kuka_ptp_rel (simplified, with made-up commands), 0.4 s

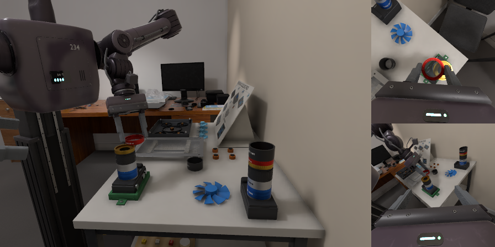R joints -40 61 52 117 -72 46 -130, 372 -291 1055, 28 89 -35, 90 -37 -22, 110. L joints 113 21 -108 125 -62 -11 -20, 402 -19 971, 35 -23 -91, -54 -84 0, 57. Torso joints 718. Base. Camera 807 -462 1166, -45 85 -27, 89 45 -4

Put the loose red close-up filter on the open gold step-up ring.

L: PTP_REL {A1 -0.45, A2 -3.73, A3 1.11, A4 0.08, A5 -1.16, A6 -0.75, A7 3.94}
L: GRIP(52.3)
